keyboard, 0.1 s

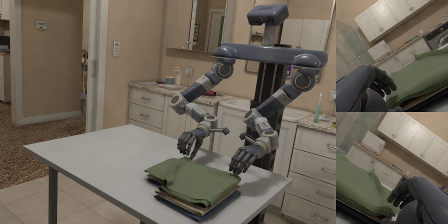R 132 456 1231, -29 78 -55, -50 -61 -61, 31, tips 15 24 125, 21 70 125, 4 70 125, -12 70 121, -28 73 110. L 296 456 1097, -48 79 -39, 50 61 61, 31, tips 15 -23 124, 21 -70 126, 4 -70 125, -12 -70 122, -28 -72 109. Base. Camera 1326, 2 22 97, 100 -9 0

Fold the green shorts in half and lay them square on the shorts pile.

R> d4 r5 w8 i1 l1 L> d6 r6 w5 i1 l1
